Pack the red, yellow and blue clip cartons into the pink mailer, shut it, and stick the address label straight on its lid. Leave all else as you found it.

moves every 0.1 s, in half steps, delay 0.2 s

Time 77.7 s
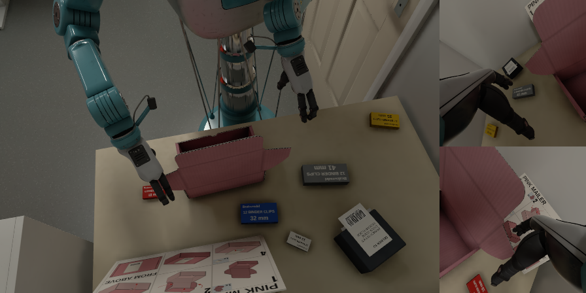C563 R449679321500600500549500413096t515488623i521606624m504606625e404628405 L535674369500600500452500588096t515512623i521394624m504394625e552642456

hold
R491504501500502500500t500506501i500494501m500494500 L513502499500504500500t500494501i500506501m500506500
R478510501500504500500t500511501i500489501m500488500 L534506499500508500500t500489501i500511501m500512500
R459520501500508500500t500511501i500488501m500488500 L562512499500516500500t500492501i500512501m500512500e563500512
R440526500500514500500t500508500m500494500 L589516497500524500500t500495500i500505500m500505500e606492510
R432532502500516500500t500513501i500493501m500497500 L611518496500530500500t500499500i500499500e617484518
R431532501500516500500t500501500i500499500m500497500 L623522496501534502500t500487501i500506501m500503500e606478524
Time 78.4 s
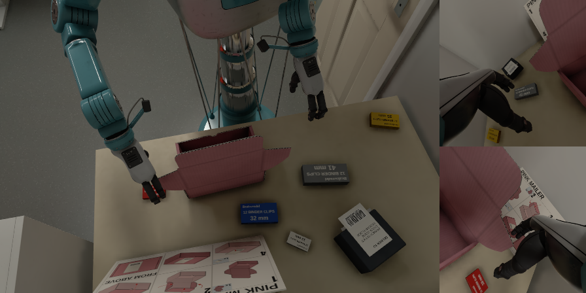C563 R440683321500600500543500410078t515500624i521593626m504594625e402627408 L547676369501600500462500592081t515502624i521407626m504406625e565641458

R441528502500512500500t500505500i500498500 L625522497499534503500t500497500i500502500m500503500e600470525
R456520500500510500500t501519499i500489500m500493500 L625522497498534501500t500491500i500505500m500503500e601460518
R475510501t500499499i500500499m500498500 L621520497500532500500t501481499i500512500m500508500
R490504499i500502499 L614520496500530500500t500503500i500498500m500499500
R497500499 L593516497498524501500m500498500
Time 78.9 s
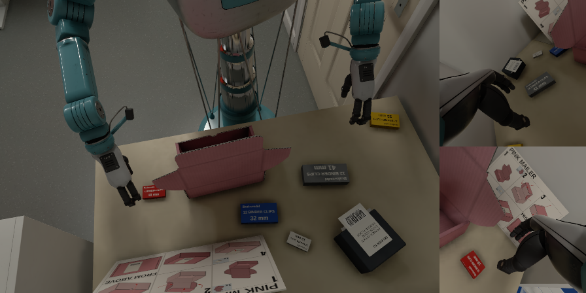C563 R427689321501600500534500406056t516515625i521584626m504588625e400625411 L579682368501600500492500600062t516489625i521414626m504410625e592632463

R500500500 L566510499499518503500
Ri500501500 L537506499501510502500i500498499
hold
hold
hold
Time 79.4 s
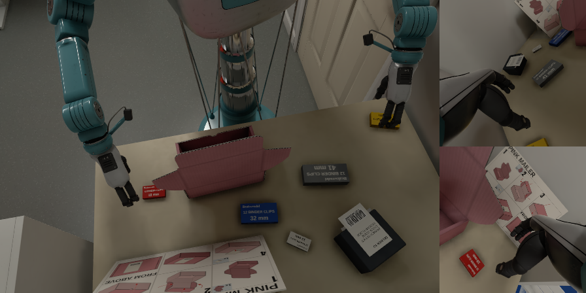C563 R427689321500600500534500406070t515504624i521589625m504589625e400625411 L595684367500600500506500600074t515497625i521409625m504409625e602626462

hold
L501500497
L502502483
L505506465
L508508442
L511508431
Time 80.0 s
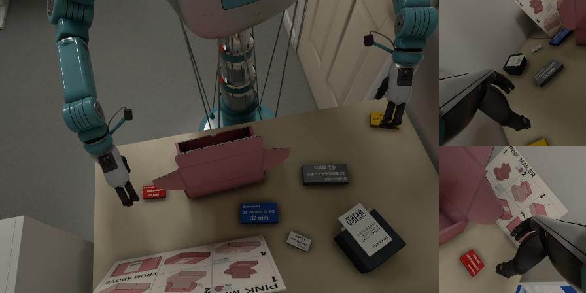C563 R427689321500600500534500406070t515504624i521589625m504589625e400625411 L595685365500600500506500600074t515498625i521409625m504409625e601626459

L510506438
L507506457
L503504477
hold
hold
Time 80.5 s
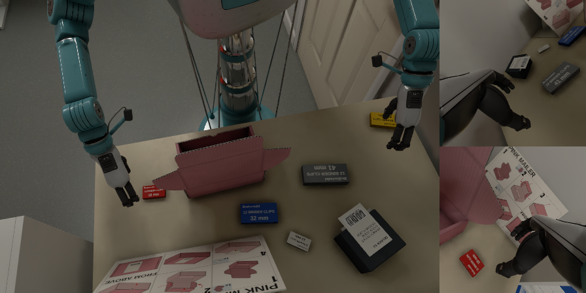C563 R427689321500600500534500406070t515504624i521589625m504589625e400625411 L597687351500600501506499600074t515498625i521409625m504409625e597624444

hold
B500501497
B499503489
B498505477
B497508465
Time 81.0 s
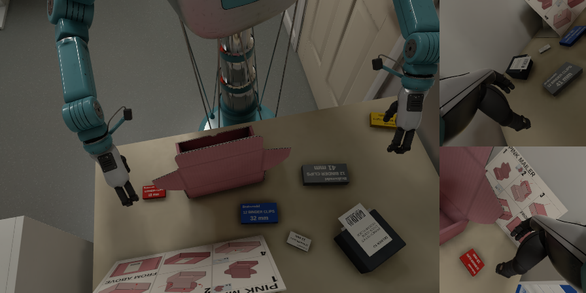C563 R425690322500600500532500405070t515504624i521589625m504589625e400625413 L596687349500600500507500600074t515498625i521409625m504409625e597624443

B497511454
B496514444
B496516437
B496517431
B495518427
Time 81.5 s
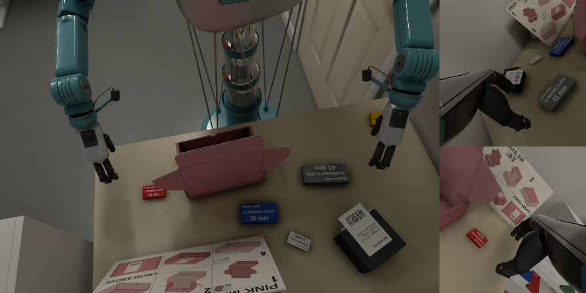C563 R408689343500600500514500401070t515504624i521589625m504589625e400625436 L581687338500600500526500597074t515498625i521409625m504409625e599624430

B495518426
B495518426
B496518428
B496517432
B496515438
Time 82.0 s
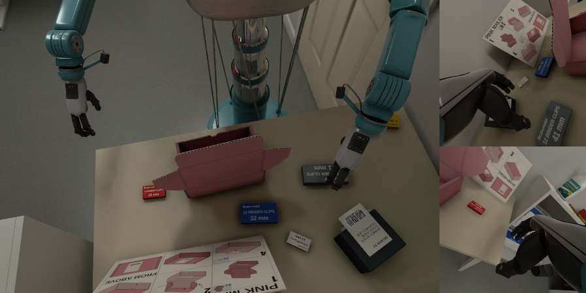C563 R390689379501600500486500401070t515504624i521589625m504589625e409625471 L554687325500600500552500585074t515498625i521409625m504409625e598624408

B496513446
B497510456
B498508467
B499505478
B499502490
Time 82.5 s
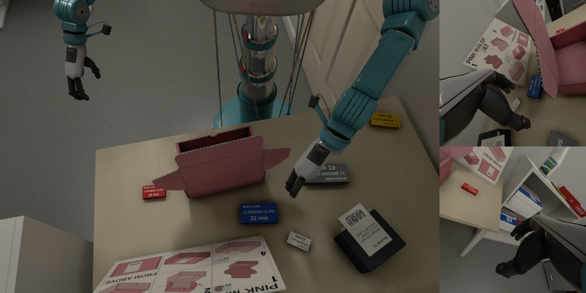C563 R384689406500600500467500406070t515504624i521589625m504589625e420625493 L535687322500600500568500574074t515498625i521409625m504409625e594624395

hold
hold
hold
hold
hold
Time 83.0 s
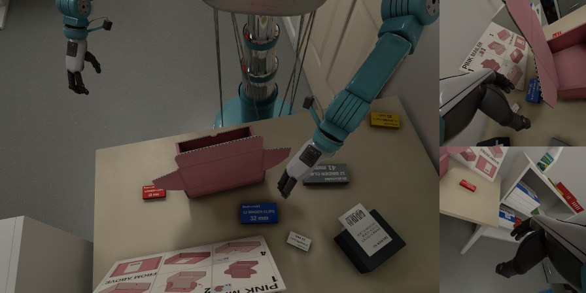C563 R384689409500600500465500406070t515504624i521589625m504589625e421625495 L533687321500600500569500573074t515498625i521409625m504409625e593624394

hold
Re499504503 L500498500e503506498
R500498500 Le506510499
Re498512504 Le506514499
Re496512505 Le508516498
Re496514505 Le508518498
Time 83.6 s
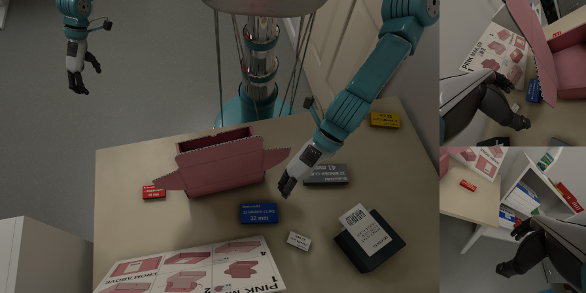C563 R384689409500600500465500406070t515504624i521589625m504589625e421627495 L533687321500600500569500573074t515498625i521409625m504409625e594626393

Re495518507 Le510520497
Re494520506 Le511524496
Re492522507 Le511526496
Re492522507 L500498500e510528494
Re492524507 Le512530493
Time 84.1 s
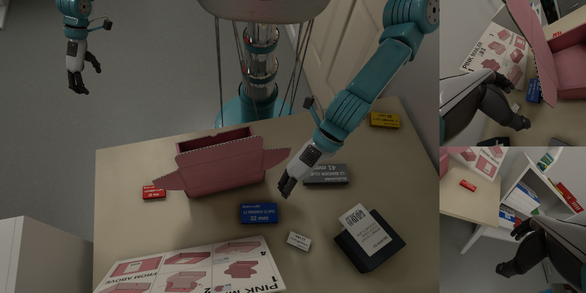C563 R384689409500600500465500406070t515504624i521589625m504589625e420631497 L533687321500600500569500573074t515498625i521409625m504409625e597632392

Re492528507 Le511532491
Re490528506 Le511534491
R500498500e490528506 Le510534490
Re490528506 Le509534488
Re490528503 Le509534488
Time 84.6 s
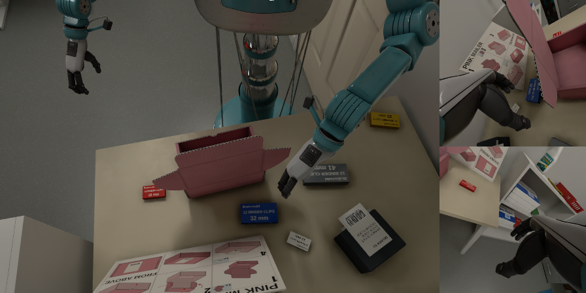C563 R384689409500600500465500406070t515504624i521589625m504589625e417639499 L533687321500600500569500573074t515498625i521409625m504409625e600640390

Re490528503 Le509532488
Re489528502 Le506532487
Re489528502 Le505532485
Re489528502 Le505532485
Re491528501 Le505532485
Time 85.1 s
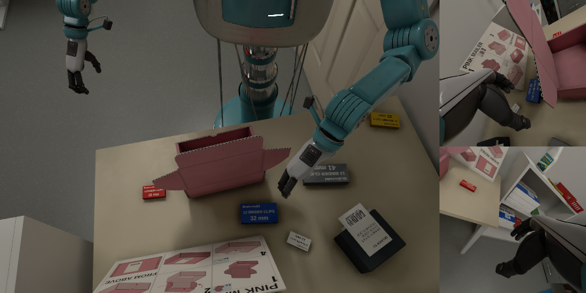C563 R384689409500600500465500406070t515504624i521589625m504589625e415646499 L533686321500600500569500573074t515498625i521409625m504409625e602649387

Re490528499 Le504532484
Re490528499 Le504532484
Re490528499 Le503532482
Re489528497 Le503532482
Re491530496 Le502532480
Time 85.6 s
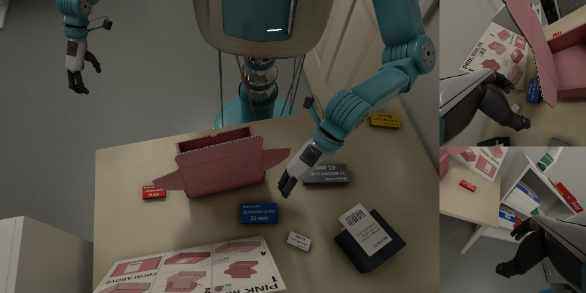C563 R384689409500600500465500406070t515504624i521589625m504589625e412654499 L533686321500600500569500573074t515498625i521409625m504409625e603658383

R500502500e491530496 Le501532481
Re490528494 Le500530479
Re492526493 Le501528481
Re493524495 Le500524484
Re494518494 L500502500e499520487
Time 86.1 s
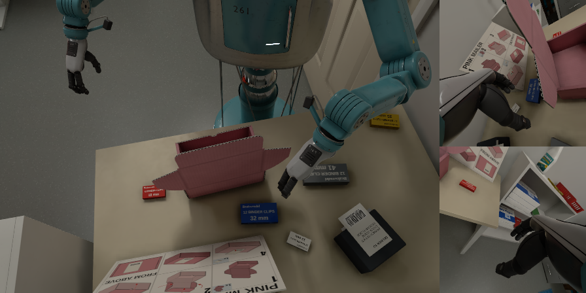C563 R384689409500600500465500406070t515504624i521589625m504589625e410661498 L533686321500600500569500573074t515498625i521409625m504409625e604666378

Re495514496 Le498516489
R500502500e495512496 Le499512491
Re496510498
L500502500
R500502500
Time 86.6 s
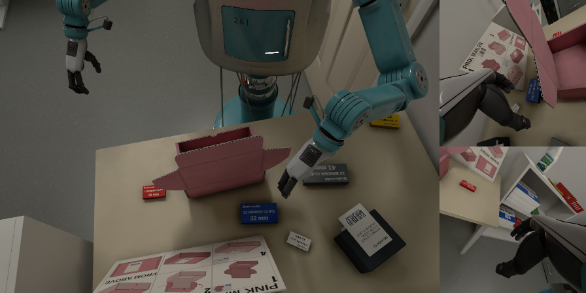C563 R384689409500600500465500406070t515504624i521589625m504589625e409665497 L533687321500600500569500573074t515498625i521409625m504409625e603670375

hold
hold
hold
hold
hold
Lt500501500i500498500m500499500
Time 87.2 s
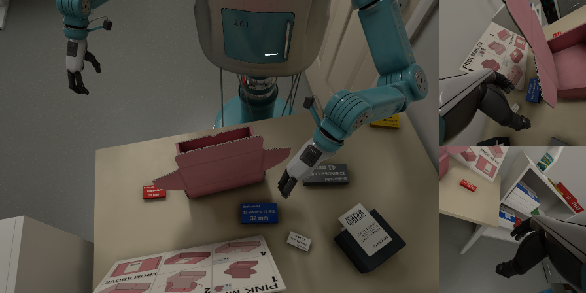C563 R384689409500600500465500406070t515504624i521589625m504589625e409665497 L533687321500600500569500573074t515498625i521409625m504409625e603670375

Lt500510499i500489497m500494499
Lt500523494i500475491m500481494
Lt500531487i500470486m500470489
Lt500527484i500474485m500471486
Lt498516488m500483491
Lt500507492m500490493
hold
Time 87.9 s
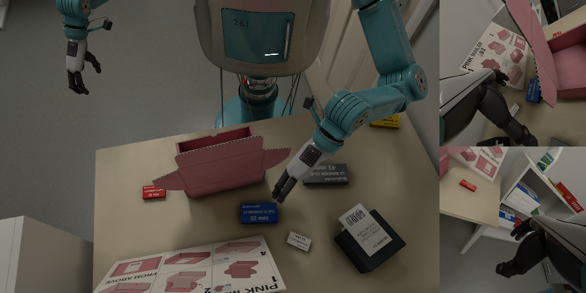C563 R384689409500600500465500406070t515504624i521589625m504589625e409665497 L533687321500600500569500573096t515532611i521374610m504376613e603670375

hold
L490508494500512500500t500496505i500505505m500507506
L480518489501524502500t500489509i500511509m500512510
L467532482503538501500t500492507i500502501m500501500
L456544477503552501500t500487507i500509504m500504500
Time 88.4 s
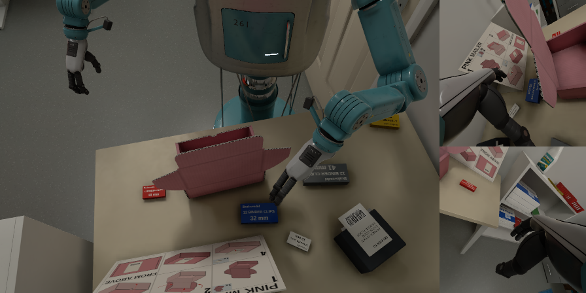C563 R384689409500600500465500406070t515504624i521589625m504589625e409665497 L532688321500600500573500568096t515534609i521373610m504373612e602670374

L446556471501560502500t500501500i500505504m500504503
L441568470499562503500t500502499i500502503m500503504
L443574470497560502500t500503499i500501502m500503504
L449572472496552500500t500499501
L462558478496538500500t500493503i500508503m500505501
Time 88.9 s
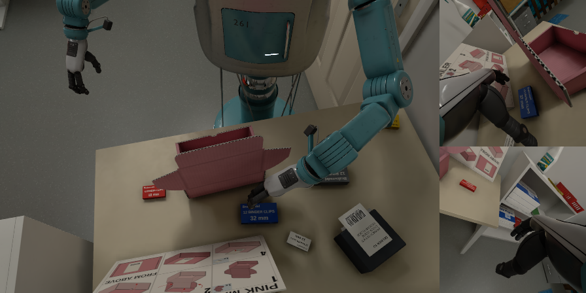C563 R384689409500600500465500406070t515504624i521589625m504589625e409665497 L520700315500600503595499531096t515526615i521381616m504380617e591669369

L473540486496526500500t500498501i500501500m500501500
L489522493
Lt500502499
L502502499499500498500m500499500
Li500499500
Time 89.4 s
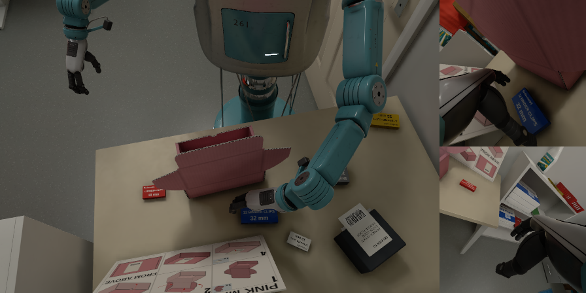C563 R384689409500600500465500406070t515504624i521589625m504589625e409665497 L511713310500600500600500499096t515523617i521383617m504382618e574665365

hold
L502508499
L502526496500496500500
L502540496
L502548496500496500500
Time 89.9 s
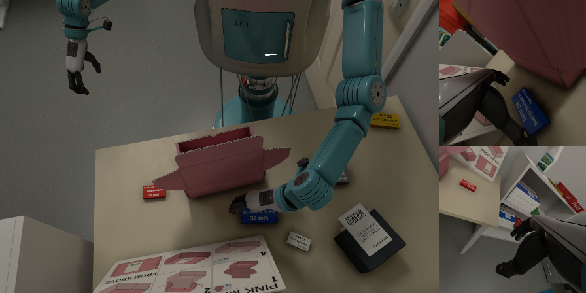C563 R384689409500600500465500406070t515504624i521589625m504589625e409665497 L511715310500600500600500499096t515524616i521382617m504382618e574665366

L502544499
L500534500
L500522500
hold
hold
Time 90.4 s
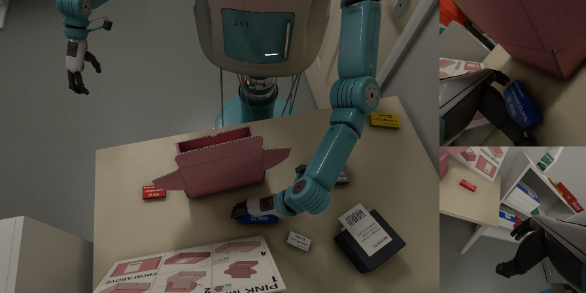C563 R384689409500600500465500406070t515504624i521589625m504589625e409665497 L512725309500600500600500502096t515524616i521382617m504382618e571667367

hold
Lt500495503i500506504m500506504
Lt500489507i500512507m500512507
Lt500489506i500513507m500513506
Lt500492504i500513505m500513503
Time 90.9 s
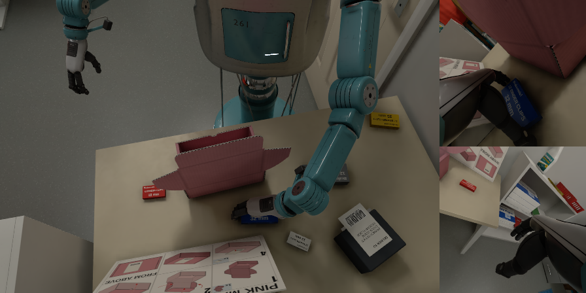C563 R384689409500600500465500406070t515504624i521589625m504589625e409665497 L511726309500600500600500502096t515520619i521387621m504387622e571667367

Lt500494502i500501500m500505501
Lt500496501i499500500m500501500
Lt500488503i500503501m500502500
Lt500482504i500510503m500506501
Lt500481504i500513503m500508501
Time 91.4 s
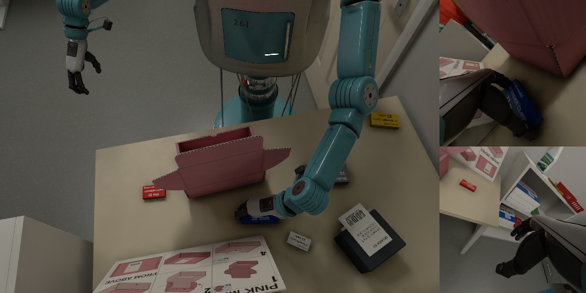C563 R384689409500600500465500406070t515504624i521589625m504589625e409665497 L512726309500600500600500502096t515512623i521394624m504395625e571667367

Lt500478505i500516505m500512501
hold
Li499514504
Lm500510501
R502500496t500504500i500497500m500497500 L502500499
R509504483500498500500t500506501m500499500 L502484499
